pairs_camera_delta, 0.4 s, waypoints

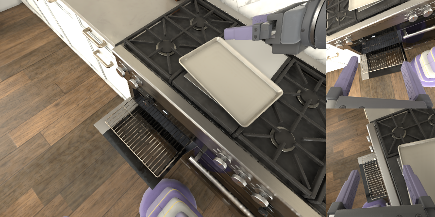R 149 -146 274, -50 -33 80, 82 -47 33, 68. L -107 179 187, 48 -31 82, 42 90 9, 68. Camera 1020, 7 -40 -91

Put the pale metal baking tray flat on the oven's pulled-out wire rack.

R: position x=-1 y=-1 z=+8 rotation rx=-0.6 ry=+0.4 rz=+0.3 | L: position x=+0 y=+0 z=+0
